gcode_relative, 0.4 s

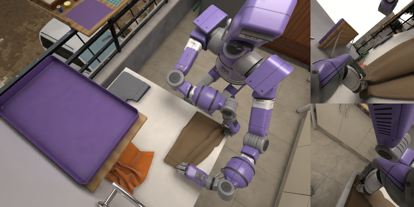R 253 247 832, 9 -15 -98, -22 96 -17, 15, tips 16 33 124, 21 63 126, 4 62 126, -13 64 123. L 592 258 832, 24 -44 -87, -34 80 -50, 16, tips 16 -32 124, 21 -62 126, 3 -64 126, -14 -66 123. Base. Camera 716 198 1739, -24 -32 -92, -79 62 -1

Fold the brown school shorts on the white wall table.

T1 G91 G1 X-5.5 Y16.6 Z1.0 A5.7 B1.4 C0.2 S41.1
T1 M100 (thumb) 0.2 -0.6 0.2
T1 M100 (index) 0.0 2.2 -0.3
T1 M100 (middle) 0.2 5.0 -0.9
T1 M100 (ring) -0.1 3.8 -0.9
T2 G91 G1 X-5.7 Y17.7 Z0.9 A0.0 B0.0 C0.0 S40.7
T2 M100 (thumb) 0.2 -0.1 0.2
T2 M100 (index) 0.0 -5.9 -0.6
T2 M100 (middle) -0.2 -1.6 0.3
T2 M100 (ring) 1.1 -1.6 -0.2
